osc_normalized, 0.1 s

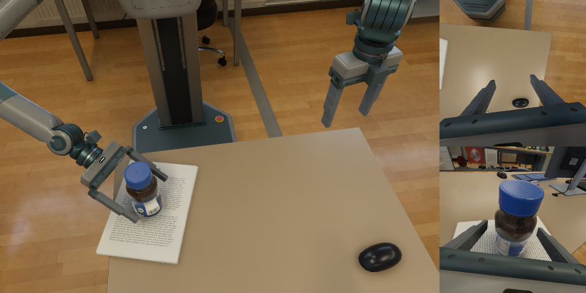R 694 -86 63, 49 73 -47, 83 -56 0, 128. L 674 402 274, 0 0 -100, -22 98 0, 90. Camera 1171 48 830, -63 8 -78, 14 99 -2

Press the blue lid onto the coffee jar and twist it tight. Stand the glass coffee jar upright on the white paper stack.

[0.000, 0.000, 0.000, 0.000, 0.000, 0.000, -1.00, 0.000, 0.000, 0.000, 0.000, 0.000, 0.000, -0.40]
